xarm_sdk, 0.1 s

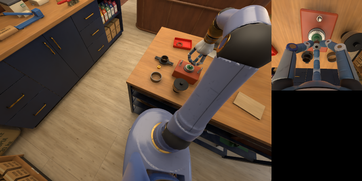R 519 -150 148, 0 1 -100, -69 72 0, 20, tips 0 -18 146, 15 9 146, -16 9 145. Base. Head 8 62. Camera 4 160 627, 47 6 -88, 14 -99 0
arm.set_servo_cartesian([519.3, -150.4, 147.9, 179.8, 0.3, -136.1])
arm.set_gripper_position(117)
arm.move_thumb(0.0, -17.8, 145.8)
arm.move_index(15.1, 8.8, 145.5)
arm.move_middle(-15.7, 9.0, 145.3)
base.move(0.0, 0.0, 0.0)
head.move(7.9, 61.9)

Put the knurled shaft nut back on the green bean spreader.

arm.set_servo_cartesian([519.4, -150.4, 142.6, 179.8, 0.3, -136.2])
arm.set_gripper_position(28)
arm.move_thumb(0.0, -11.2, 143.2)
arm.move_index(6.0, 3.7, 141.3)
arm.move_middle(-7.3, 4.3, 141.8)
base.move(0.0, -0.1, 0.0)
head.move(7.8, 61.9)
